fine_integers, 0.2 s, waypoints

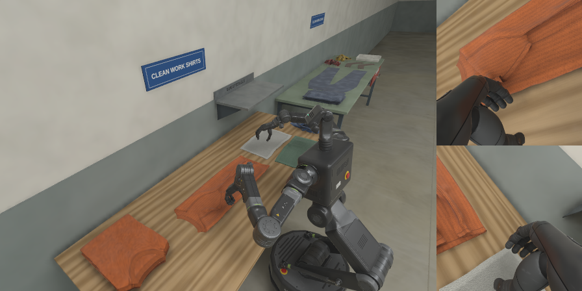R 544 -155 143, 14 10 -98, 81 57 18, 51, tips 15 14 125, 21 79 125, 4 80 125, -13 79 122, -27 82 109. L 292 391 100, -29 -11 -95, -89 -33 31, 50, tips 15 -14 124, 21 -80 125, 4 -79 125, -12 -80 122, -27 -82 109. Base. Camera -350 1100 1045, 63 -57 -53, -70 -71 -5
54389,-15454,14294,14056,27059,2382,5058,1474,1397,12452,2105,7949,12494,437,7960,12539,-1269,7944,12159,-2719,8151,10935,29225,39090,10044,23598,-16388,-2586,5032,1492,-1402,12436,2054,-7970,12517,369,-7898,12524,-1211,-8027,12179,-2747,-8207,10876,0,0,0

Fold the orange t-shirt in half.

54389,-15454,14294,13890,27019,2417,5023,1487,1405,12454,2108,8015,12465,438,7969,12539,-1231,7888,12219,-2711,8166,10933,29225,39090,10044,23605,-16391,-2589,5042,1475,-1413,12389,2051,-7972,12515,368,-7815,12540,-1207,-8031,12175,-2741,-8225,10874,-1174,-3432,934
